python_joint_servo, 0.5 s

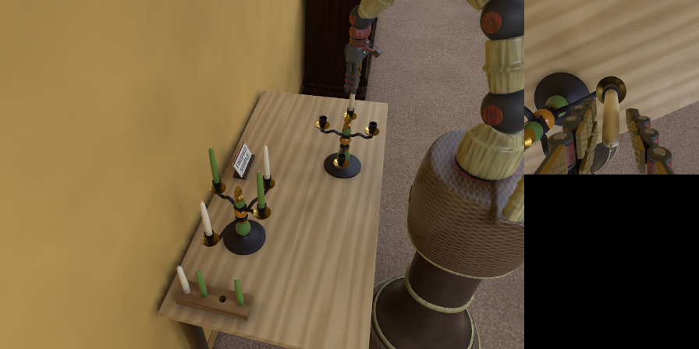R joints 42 24 29 84 0 42 -25, 486 -408 299, 0 0 -100, -30 -95 0, 31. Torso joints 422. Base. Camera 301 1000 1177, 28 -66 -70, -94 -35 -5
arm.servo_j([0.731, 0.423, 0.510, 1.468, 0.000, 0.737, -0.429])
arm.gripper.move(0.031)
torso.move(0.422)
base.move(0.000, 0.000, 0.000)

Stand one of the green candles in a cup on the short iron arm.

arm.servo_j([0.729, 0.366, 0.477, 1.481, 0.000, 0.813, -0.426])
